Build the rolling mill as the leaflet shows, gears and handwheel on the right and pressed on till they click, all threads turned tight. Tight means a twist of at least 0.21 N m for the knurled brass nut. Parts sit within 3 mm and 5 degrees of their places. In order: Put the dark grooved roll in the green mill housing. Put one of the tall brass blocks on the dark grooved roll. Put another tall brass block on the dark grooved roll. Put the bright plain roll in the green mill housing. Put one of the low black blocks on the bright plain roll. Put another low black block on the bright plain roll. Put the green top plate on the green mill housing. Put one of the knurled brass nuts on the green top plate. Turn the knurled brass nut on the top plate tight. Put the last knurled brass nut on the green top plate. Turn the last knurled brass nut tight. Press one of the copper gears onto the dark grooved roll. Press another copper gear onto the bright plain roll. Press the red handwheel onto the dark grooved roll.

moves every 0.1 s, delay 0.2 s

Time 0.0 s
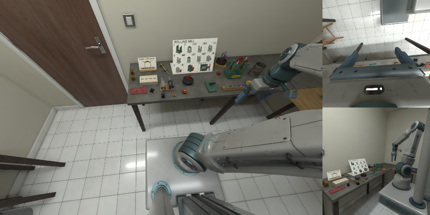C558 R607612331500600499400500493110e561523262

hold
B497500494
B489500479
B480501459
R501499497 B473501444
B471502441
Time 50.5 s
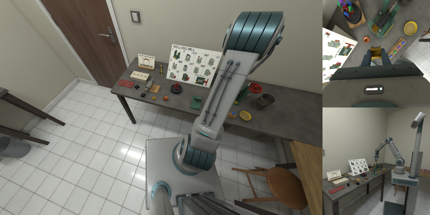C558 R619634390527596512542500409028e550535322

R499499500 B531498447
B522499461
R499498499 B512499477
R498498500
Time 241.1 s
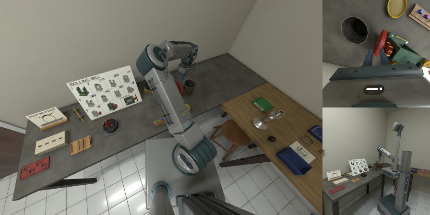C558 R540651408494600497448494415021e491565343

R503522502502461506500e518502511
R503524502503463506500e517505511
R501525501503468505500
R500527499503475504479
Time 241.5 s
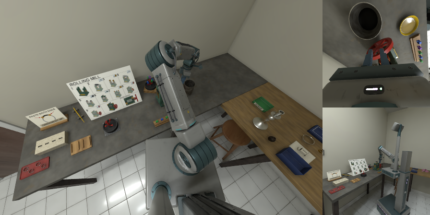C558 R541659409488599494504495400021e499565347

R498526499502484502500
R498523499501491501500
R498516499
R499511499
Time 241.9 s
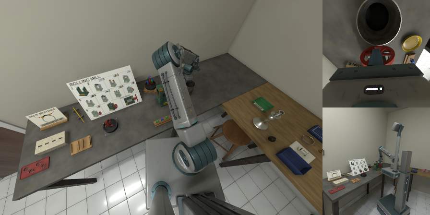C558 R542670409485599493540500408000e504568351

hold
hold
hold
R500500500
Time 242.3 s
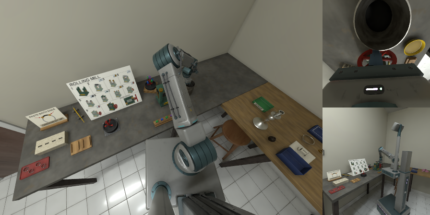C558 R541675409485599492543500410000e504570353

hold
R499500500
R498500499
R497499498e495500498
R495499497e494500498
R493499496
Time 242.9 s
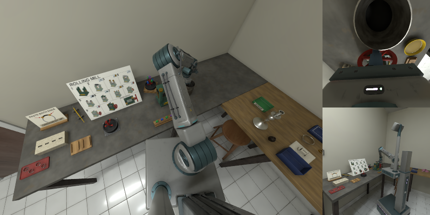C558 R540675409484599493543500410000e503570352

R493500495
R493500495
R491500496
R493499497
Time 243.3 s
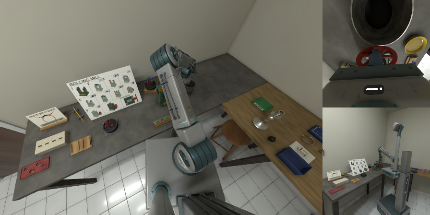C558 R538674407485599493543500410000e502569351

R493500497
R493500497
R492501497
hold
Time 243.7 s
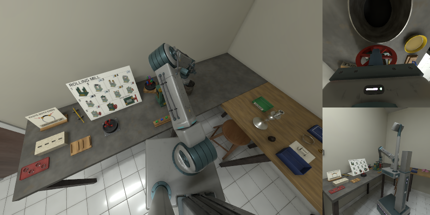C558 R537674407486599493543500410000e500569350

R492500497499499502500
R491500497
hold
R491501497
R493501497
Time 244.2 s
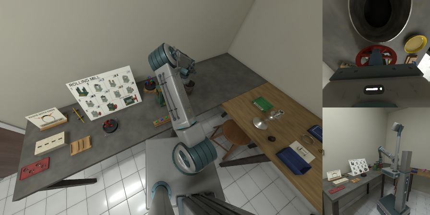C558 R537674407486599494543500410000e500568350

R495501499
R500499501
R506496503
R511491504e507502504
R513485505e507499502
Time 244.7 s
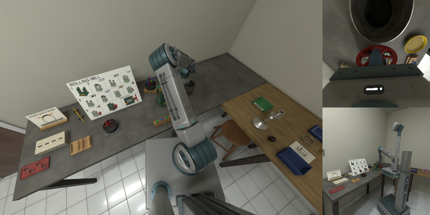C558 R538674407485599493544500410000e502569351

R510485504500501500500
R507487503
R504491501
hold
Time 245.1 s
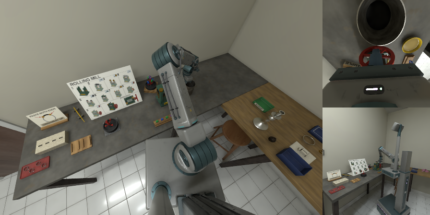C558 R542669409485599493543500410000e504568351

R500499500
hold
R499500500
hold
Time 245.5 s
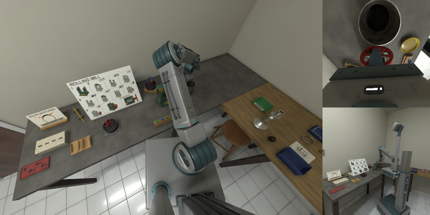C558 R543667409485599493543500410000e505567351

R499500500
hold
hold
R499500500
hold
